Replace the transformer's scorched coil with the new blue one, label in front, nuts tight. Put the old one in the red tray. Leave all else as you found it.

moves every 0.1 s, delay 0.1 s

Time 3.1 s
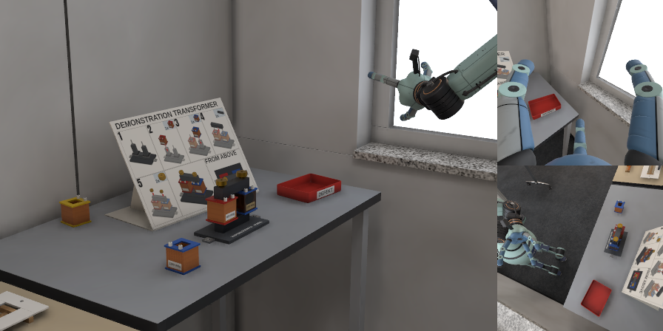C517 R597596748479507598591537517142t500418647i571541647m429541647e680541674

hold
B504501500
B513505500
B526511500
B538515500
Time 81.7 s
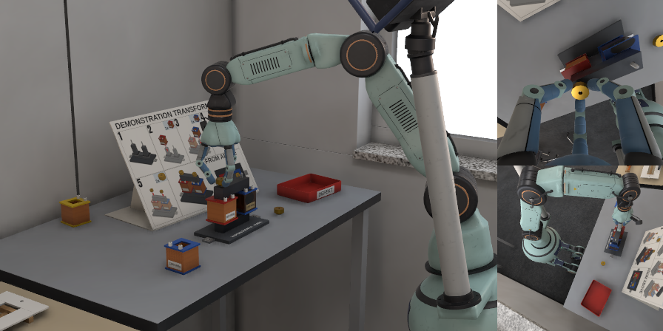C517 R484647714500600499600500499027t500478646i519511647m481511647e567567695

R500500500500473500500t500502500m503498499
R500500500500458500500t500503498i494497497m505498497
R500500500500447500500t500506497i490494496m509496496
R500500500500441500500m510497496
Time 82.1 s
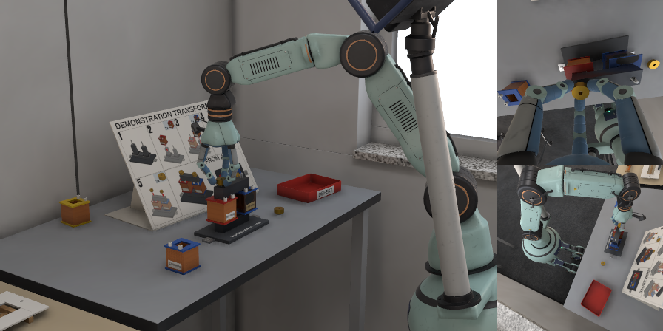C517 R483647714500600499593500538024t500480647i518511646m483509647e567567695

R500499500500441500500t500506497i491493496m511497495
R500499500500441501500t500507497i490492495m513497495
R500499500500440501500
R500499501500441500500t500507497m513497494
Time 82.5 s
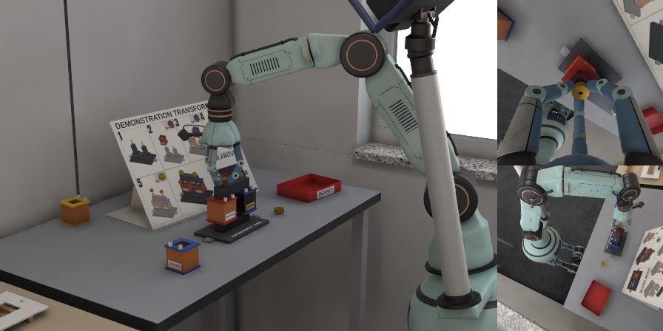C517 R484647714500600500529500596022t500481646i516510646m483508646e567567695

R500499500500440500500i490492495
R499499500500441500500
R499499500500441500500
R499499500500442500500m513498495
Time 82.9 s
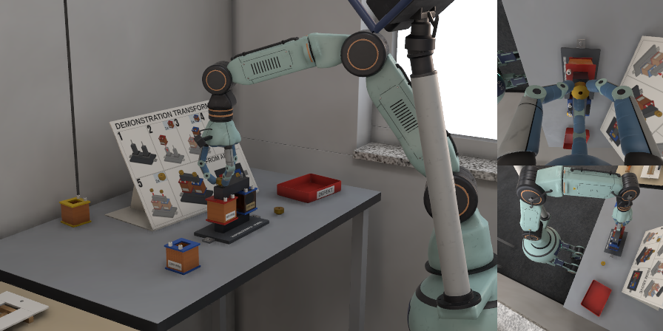C517 R484647714499600500443500582022t500481646i516510646m483508646e567567695

R499499500500441500500
R500498500500440500500
R500498499500441500500
R500499499500441500500
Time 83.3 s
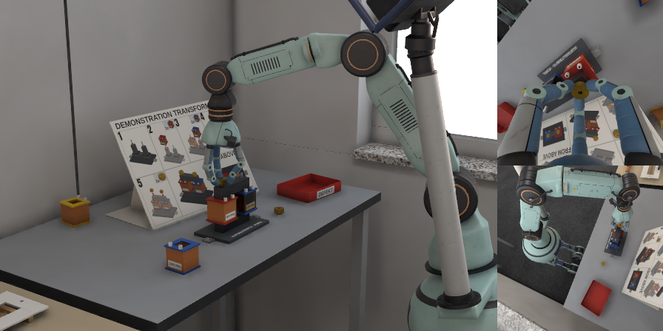C517 R484646714499600500400499507022t500481646i517509647m484508646e567567695

R500499499500441500500
R500498499500441500500
R500498499500441500500i490492495m513499495
R500498499500440500500
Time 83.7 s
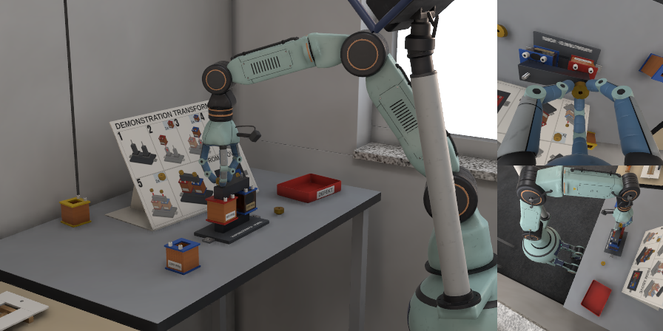C517 R484646714499600499432499427022t500481646i517509647m484508647e567567695

R500498499500441500500
R501498499501442500500
R501498500501440500500
R501498500500440500500
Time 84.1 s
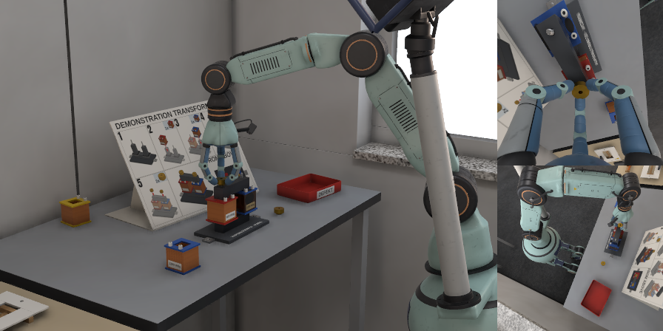C517 R483646714499600500514500401022t500481646i517509647m484509647e567567695

R501499500500444500500
R501500500500453500500i487494494m511496495
R501500500500464500500
R501500500500480500500
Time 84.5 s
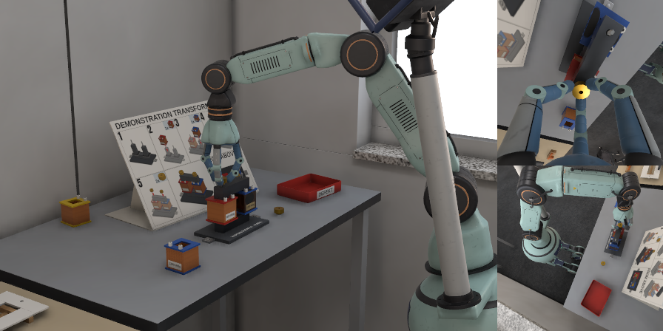C517 R484646714499600500582500443022t500481646i518508647m485510646e567567695

hold
hold
R500490500500504500500
R499481499500509500500
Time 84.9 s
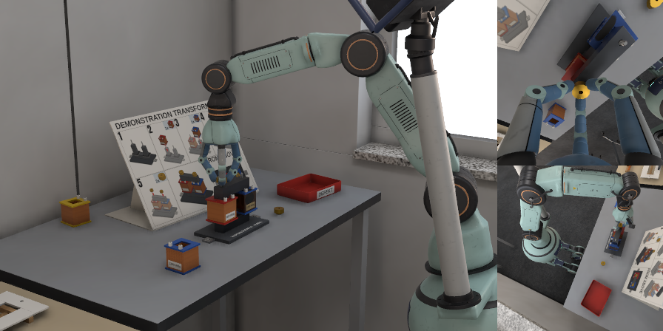C517 R484646714499600500591500459022t500481646i518509647m485509646e567567695

R493480494500515500500t500506497i489495495m509497496
R486486488500522500500t500505498i490496496m507498497
R478500482500528500500
R474513479500533500500t500506498i488495495m509497496
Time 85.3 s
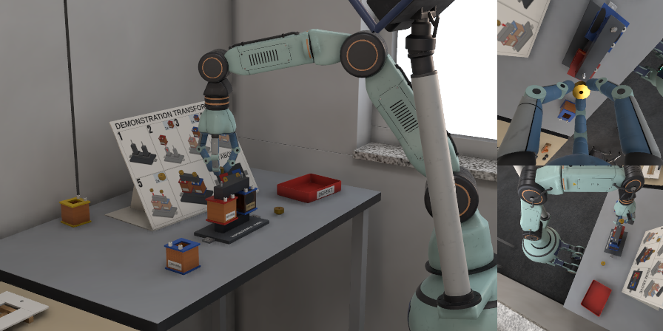C517 R481639711499600500580500439022t500481646i518509647m485510646e566568695

R473522478500535500500t500507497i487494494m510496495
R475526480500536500500m511495495
R477529481500536500500i486493494
R479532482500536500500i487494494
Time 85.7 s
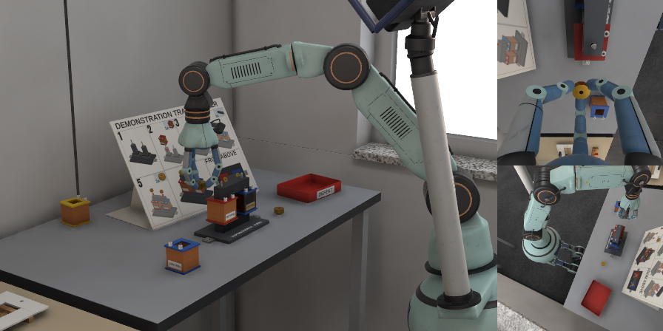C517 R470647702500600500539500408022t500482646i518509647m485509646e556575692

R481534484500536501500
R484536486500536501500
R488537490500536501500
R491538493500535501500
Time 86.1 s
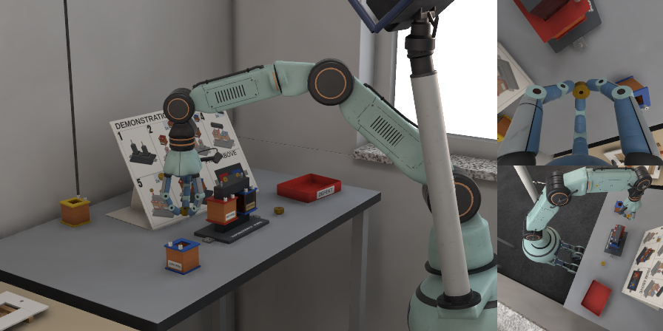C517 R461661695500600500486500401022t500482646i518510647m485509646e547583690

R495532496499527500500
R498525498499519500500
R499519499500511501500t500505498i489495495m509497496
R500512500i490495495m507498497
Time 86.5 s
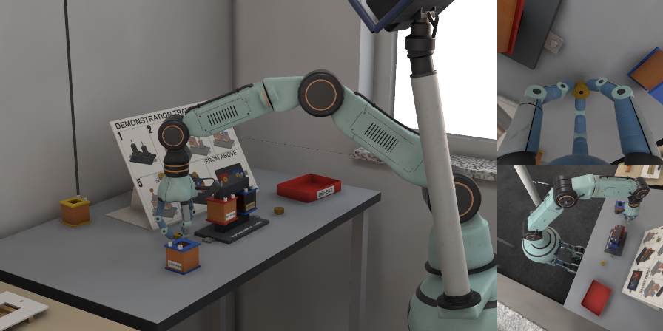C517 R459676693500600499446500416022t500482646i518510647m485509646e542589690

R500506500t500504498
Ri489495495
hold
hold
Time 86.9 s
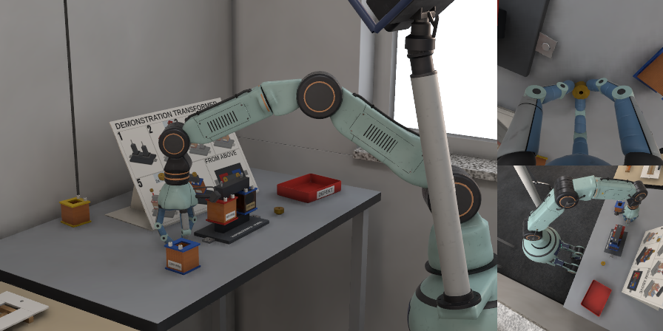C517 R459679693499600500444499417022t500481646i518510647m484509646e542589690

R500500500t500502500i494497498m504499499
Rt500500501i500499500m501500500
R500500500500499500500t500498500i502501500m498501500
R500499500t500496500i504502500m497502500
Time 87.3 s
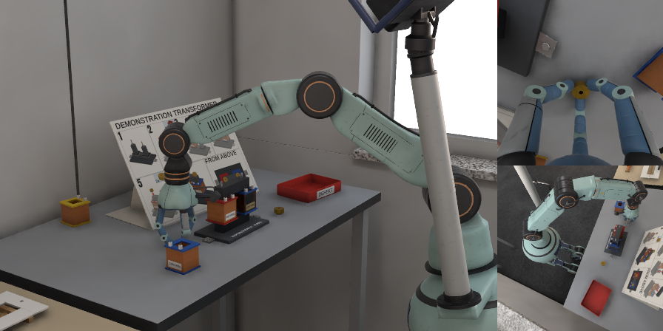C517 R459679693499600500444499417023t500480647i518510647m484509647e542589690

R500490500t500489499i509506499m490506499
R501479500500502500500t500481500i516510499m483510500
R503467502500512499500t500485500i513508500
R505459505499523498500
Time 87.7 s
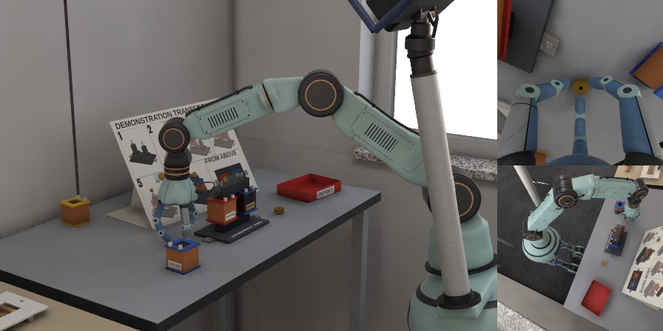C517 R459675693499600500444499417044t500469646i526515647m475515646e543588689

R509456510499529498500i503502500
R514456515499531498500t500499500
R518459519500531498500
R521461522500531498500
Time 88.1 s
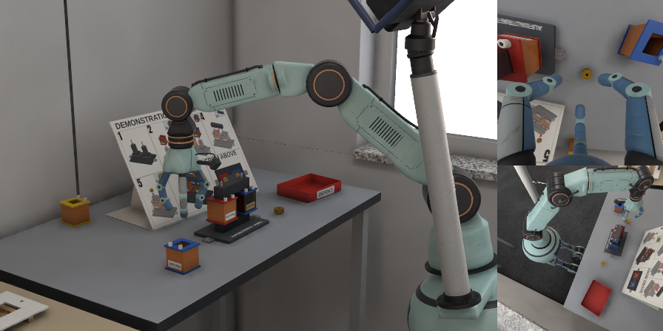C517 R463656697501600498415500447063t500461646i535520647m466520647e548582691

R523464524500532497500
R525466526500532497500
R526469527500531497500
R528471529500531497500
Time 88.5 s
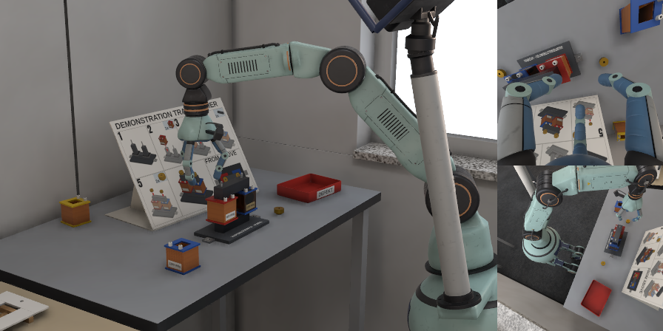C517 R474638709503600497400503498064t500460646i535520647m465520647e558573696

R529478529501530497500
R527487528501528497500
R521502522501524497500
R514515514501519497500
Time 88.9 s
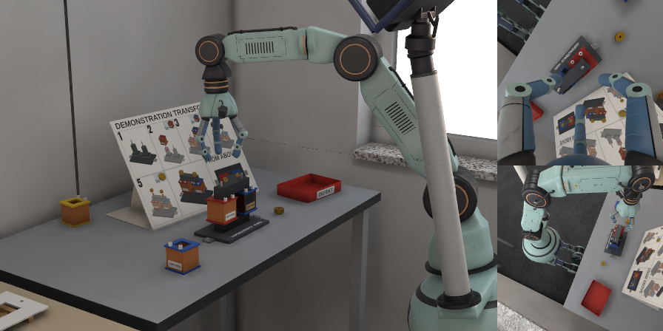C517 R486630721505600495409507541064t500460646i535520647m465520647e566569699

R507519506501512498500
R502517502500506499500
R500511501500502500500
R499506500
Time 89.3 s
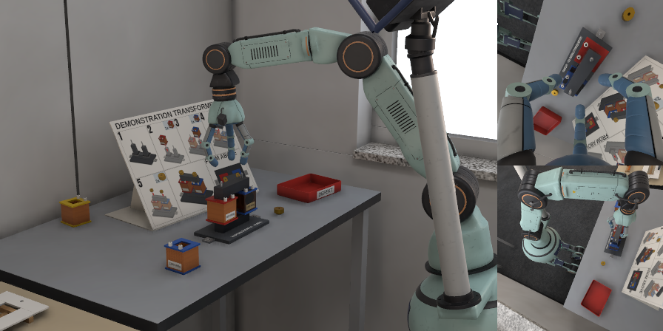C517 R489637724507600495417509555064t500460646i535520647m465520647e566568699

R500503500
R500502500
hold
hold
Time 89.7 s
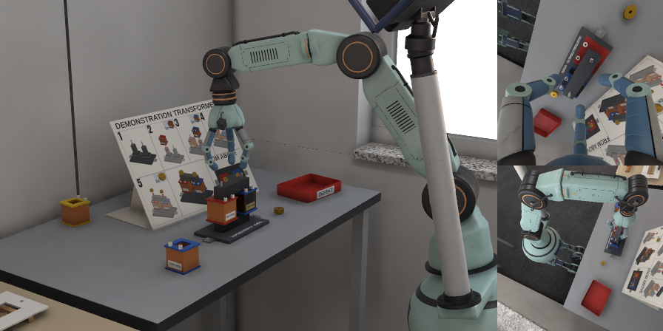C517 R488639724507600495417508555064t500460646i535520647m465520647e566569699

hold
R500509500
R500519500
R500525500
R500525500
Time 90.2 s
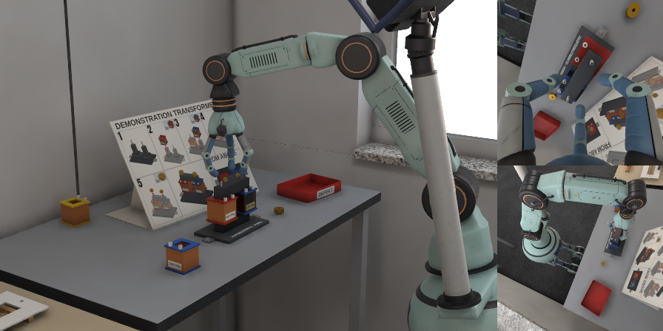C517 R488645724507600495417509555064t500460646i535520647m465520647e566569700

R500520500
R500514500
R500507500
hold
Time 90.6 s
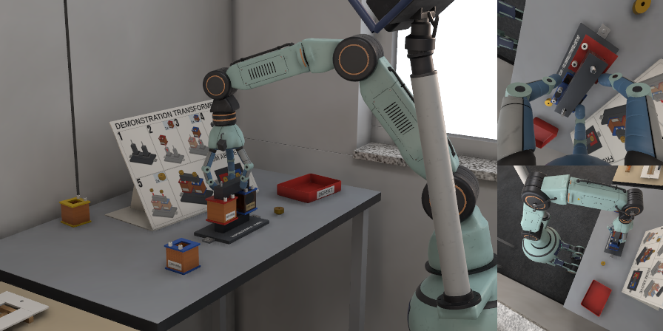C517 R488653724507600495417509555064t500460646i535520647m465520647e564570700

R500500500
hold
Rt500510500i491495500m508495500
Rt500508504i490494500m510494500
Rt500516499i490494500m510494500
Rt500518497
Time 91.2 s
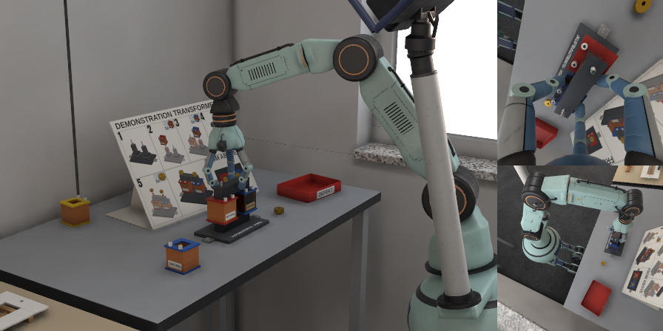C517 R488653724507600495417508555051t500467648i529517647m471517647e564570700

Rt500521494i494496499m506496499
Rt500518495i492495499m507495499
Ri491492498m508492498
Ri491488497m508489497
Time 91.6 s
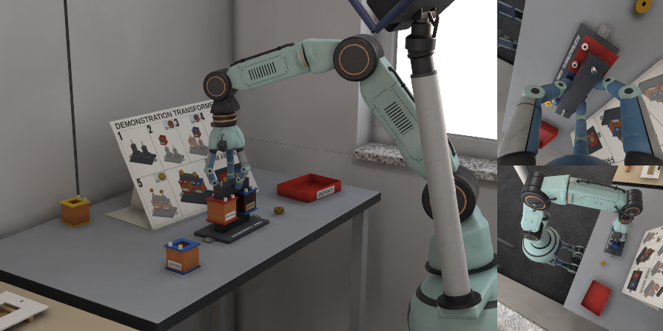C517 R489653724507600495417508555038t500477648i524517647m476517647e564570700

Ri493485495m507486495
Rt500516494i496484495m505484495
hold
hold
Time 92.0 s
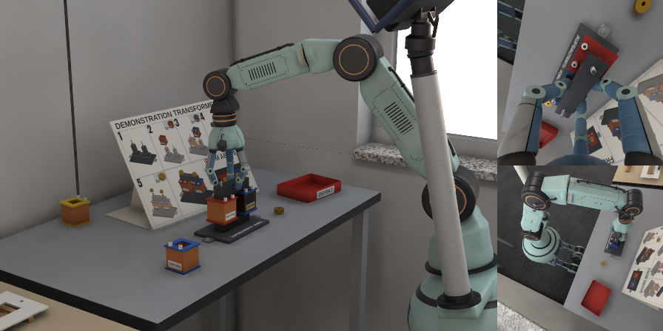C517 R488653724507600495417508555034t500477648i521515647m478515647e564570700

hold
R500491500
R500482500
R500474500501500500500
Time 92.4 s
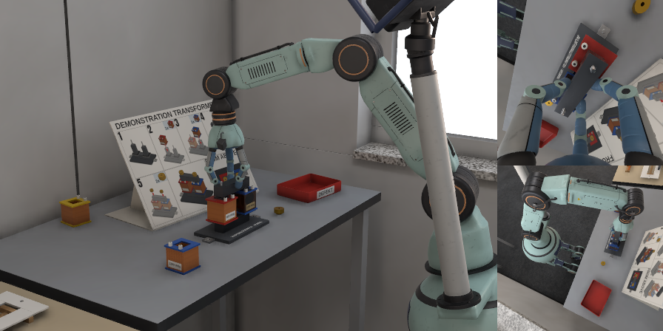C517 R488650724507600495417509555034t500475649i521514647m479514647e564570700

R501470500
R500474500
R500482500
R500491500
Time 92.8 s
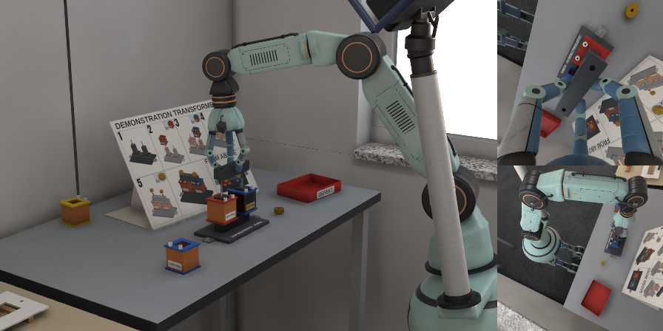C517 R488640724507600496417508555034t500475649i521514647m479514647e566569699

hold
hold
hold
R508498494
R518498487
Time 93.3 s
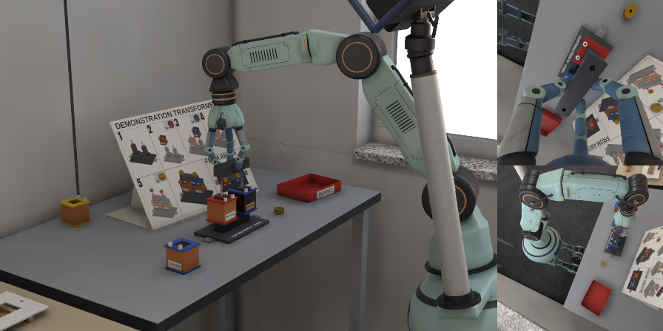C517 R489639724507600496417508555034t500475649i521514647m479514647e566569699

R528501481499500499500
R533509477
R530522479
R523533483
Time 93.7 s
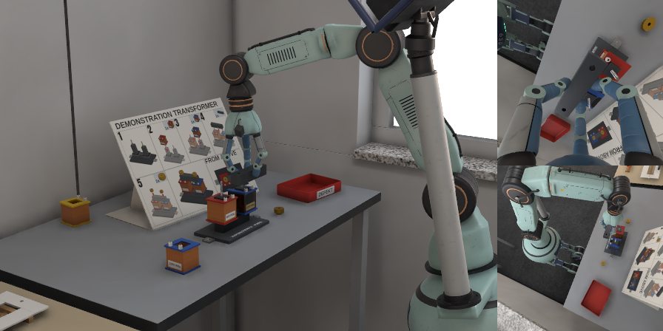C517 R501643716508600495417509555034t500475649i521513647m479514647e576562695

R516541489499501499500
R510544493
R506544496
R504541498500500499500
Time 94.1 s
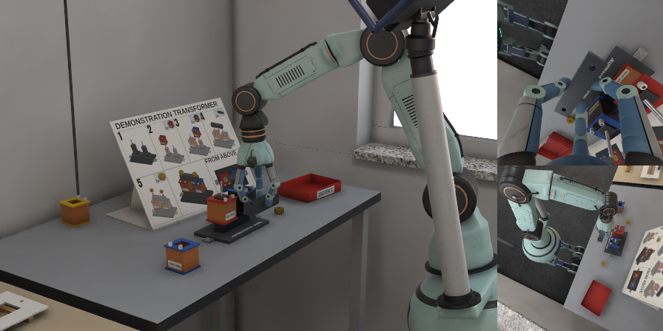C517 R508664711508599494418510556034t500475649i521513647m479514647e577562695

R502532499
R500522500
R500515500
R500510500
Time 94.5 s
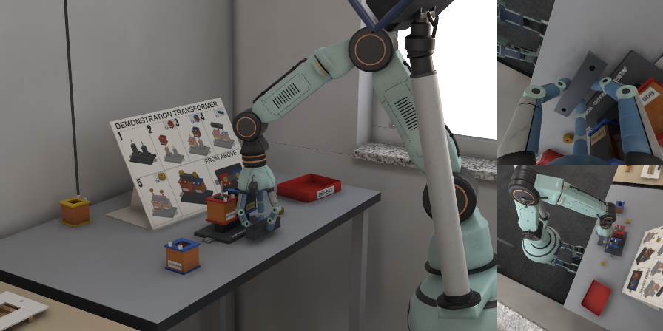C517 R508676711509599494418511556034t500475649i521513647m479514647e572564696

R500504500
R500500500
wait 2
R501500500t500509497i501500500m499500500
Rt500499500i499500500m501500500
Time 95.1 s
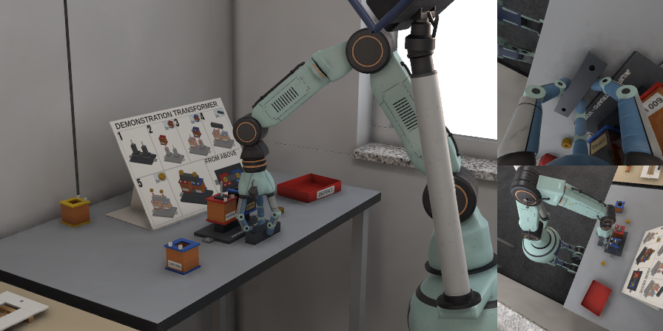C517 R508678711509599494418511556034t500475649i521513647m479513647e571565696

R500500500t500498500i502501500m498501500
R500499500t500495500i504501500m496501500
R500490500499499500500t500488499i510504500m490504500
R500478500500499501500t500479497i522510499m478510499
